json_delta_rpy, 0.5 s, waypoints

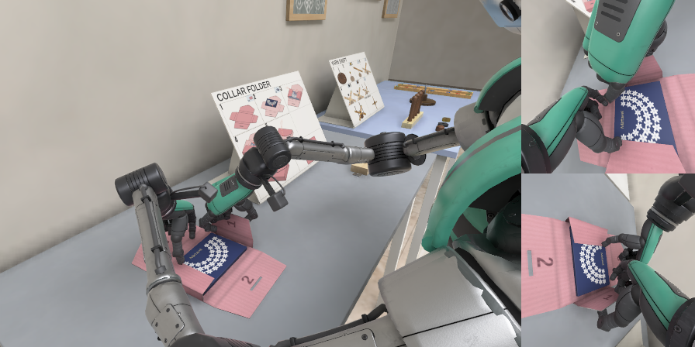R 514 32 870, 16 -33 -93, 67 73 -14, 38, tips 15 10 113, 15 83 115, 6 44 74, -10 40 66, -21 39 60. L 570 113 842, -9 2 -100, -53 85 7, 46, tips 14 -5 123, 15 -89 124, 7 -43 74, -10 -40 66, -21 -39 60. Base. Camera 134 456 1289, 51 -73 -46, -81 -58 1

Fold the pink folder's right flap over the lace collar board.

{"right": {"position": {"x": 0.4, "y": 22.0, "z": 15.0}, "rotation": {"roll": -0.9, "pitch": 0.7, "yaw": -0.5}, "grip": 0.39, "thumb": {"thumb_x": 0.1, "thumb_y": 0.0, "thumb_z": 0.0}, "index": {"index_x": 0.0, "index_y": -0.1, "index_z": 0.0}, "middle": {"middle_x": 0.0, "middle_y": 0.0, "middle_z": 0.8}, "ring": {"ring_x": 0.3, "ring_y": 0.6, "ring_z": -0.2}, "little": {"little_x": 0.3, "little_y": 0.0, "little_z": -0.1}}, "left": {"position": {"x": 0.0, "y": 1.5, "z": -6.5}, "rotation": {"roll": -0.8, "pitch": -0.3, "yaw": -0.1}, "grip": 0.50, "thumb": {"thumb_x": -1.1, "thumb_y": 1.3, "thumb_z": 0.1}, "index": {"index_x": 0.1, "index_y": 0.1, "index_z": 0.0}, "middle": {"middle_x": 0.0, "middle_y": 0.0, "middle_z": 0.1}, "ring": {"ring_x": 0.0, "ring_y": -0.2, "ring_z": 0.0}, "little": {"little_x": 0.3, "little_y": -0.2, "little_z": 0.3}}, "base": {"forward": 0.0, "left": 0.1, "turn_left": 0.0}}
